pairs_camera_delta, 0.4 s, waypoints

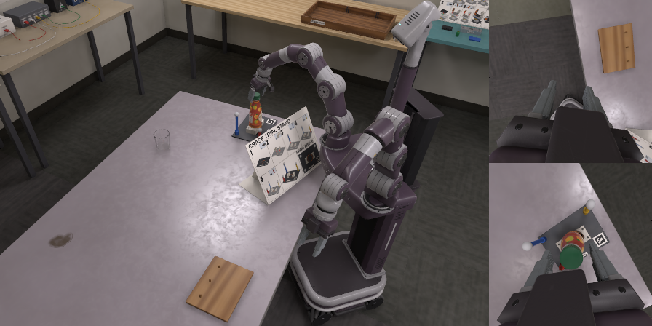R 60 -350 2073, -21 57 80, 73 -45 51, 68. L 203 261 1253, -25 86 45, -69 -49 54, 50. Base. Camera 1341, 1 -74 -67

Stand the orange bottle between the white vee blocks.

R: position x=+5 y=-12 z=-18 | L: position x=+0 y=+0 z=+0 | base forward=+0 left=+0 turn_left=+0.0
